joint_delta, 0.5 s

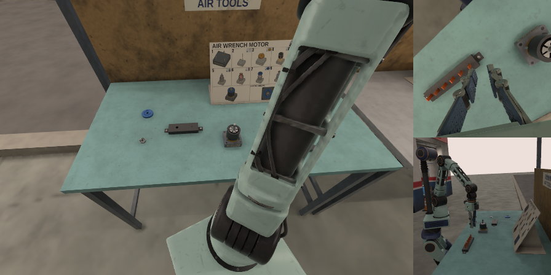R joints 53 16 0 116 0 50 -8, 277 -321 115, -2 3 -100, 70 71 1, 24. Torso joints 343. Camera -11 102 624, 57 -27 -78, -43 -90 0

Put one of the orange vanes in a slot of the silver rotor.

R584507530547521398196500
